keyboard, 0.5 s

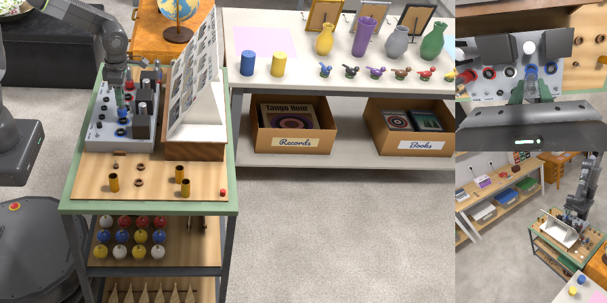R -289 906 1205, 0 100 0, 5 0 -100, 29. Base. Camera 1068, 5 68 73, 100 -7 0

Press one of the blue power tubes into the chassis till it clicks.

> f20 x13
